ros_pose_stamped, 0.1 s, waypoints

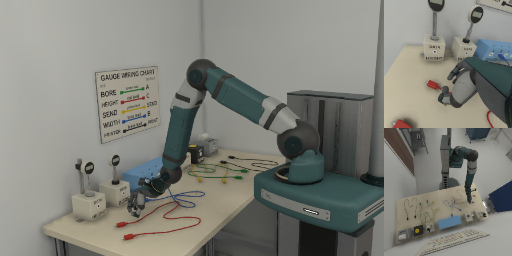R 293 -534 35, 49 -11 -87, -23 -97 0, 11, tips 18 28 107, 18 65 108, 7 44 74. Base. Camera 931 569 626, -63 -74 -22, -76 65 -3
pose: {position: {x: 0.2930, y: -0.5340, z: 0.0349}, orientation: {x: 0.959, y: -0.113, z: 0.257, w: 0.029}}
gripper: {position: 0.0114}
thumb: {thumb_x: 0.0178, thumb_y: 0.0280, thumb_z: 0.1065}
index: {index_x: 0.0178, index_y: 0.0650, index_z: 0.1078}
middle: {middle_x: 0.0066, middle_y: 0.0438, middle_z: 0.0741}
base: {forward: 0.0000, left: 0.0000, turn_left: 0.000}

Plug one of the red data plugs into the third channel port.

pose: {position: {x: 0.3030, y: -0.5366, z: 0.0250}, orientation: {x: 0.959, y: -0.115, z: 0.259, w: 0.029}}
gripper: {position: 0.0115}
thumb: {thumb_x: 0.0179, thumb_y: 0.0278, thumb_z: 0.1065}
index: {index_x: 0.0178, index_y: 0.0651, index_z: 0.1078}
middle: {middle_x: 0.0066, middle_y: 0.0438, middle_z: 0.0742}
